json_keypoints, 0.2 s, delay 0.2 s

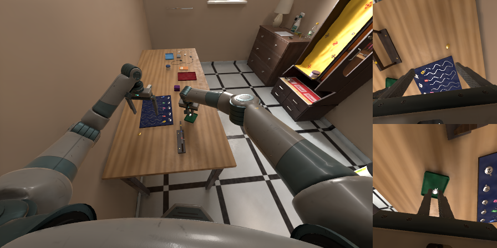R 791 24 46, 32 -8 -94, 25 97 0, 19. L 658 299 173, 0 0 -100, 0 100 0, 128. Camera 134 8 730, 63 5 -78, 7 -100 0
{"right": {"points": [752.5, 33.8, 159.6, 785.7, 5.0, 46.2, 795.5, 42.9, 46.2]}, "left": {"points": [658.5, 299.5, 293.4, 658.3, 373.4, 173.4, 658.2, 225.4, 173.4]}}

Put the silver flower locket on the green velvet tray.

{"right": {"points": [755.2, 34.2, 143.6, 790.3, 7.7, 30.6, 798.5, 40.9, 30.6]}, "left": {"points": [658.4, 299.1, 293.4, 658.3, 373.1, 173.4, 658.3, 225.1, 173.4]}}
